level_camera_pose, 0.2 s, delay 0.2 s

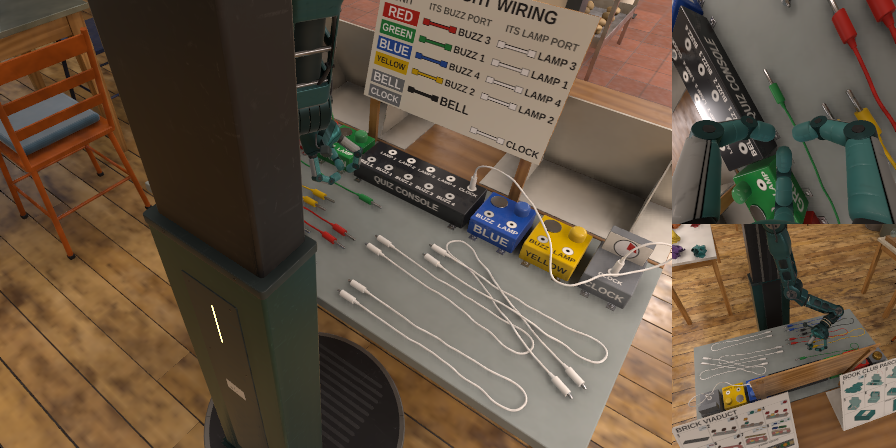R 23 722 895, 49 87 -6, -84 49 25, 23, tips 0 -20 137, 17 10 136, -17 10 136. Base. Camera 781, 0 70 71, 100 -1 0
R506681474549587494416549525023t500500500i500500500m500500500 B500500500

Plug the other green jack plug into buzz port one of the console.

R508682471549586484419551527023
